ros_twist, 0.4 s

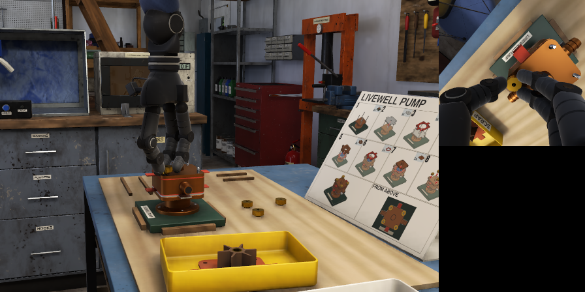R 524 -14 138, 0 0 -100, 85 53 0, 14, tips 0 -19 177, 15 17 178, -15 19 178. Base. Camera 152 -927 331, 47 87 -16, 88 -47 1

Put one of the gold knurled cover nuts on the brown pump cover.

twist: {linear: {x: -0.001, y: 0.001, z: 0.001}, angular: {x: 0.00, y: 0.00, z: -0.04}}
gripper: {position: 0.014}
thumb: {thumb_x: 0.000, thumb_y: -0.016, thumb_z: 0.005}
index: {index_x: 0.000, index_y: 0.005, index_z: 0.000}
middle: {middle_x: 0.000, middle_y: 0.011, middle_z: 0.003}
cmd_vel: {linear: {x: 0.000, y: 0.000}, angular: {z: 0.000}}
